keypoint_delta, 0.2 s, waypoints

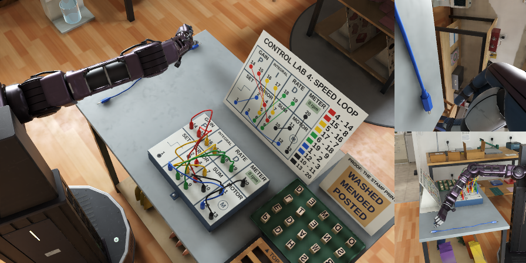R -8 1114 1120, 61 64 46, -63 4 78, 11, tips 13 23 105, 13 56 106, 5 37 62, -8 34 55, -18 32 50. Base. Camera 1170, 1 85 53, 100 -1 0

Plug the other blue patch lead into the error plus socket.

R500534503504488510510488503t500501500i500499500m500500500r500500500l501500499
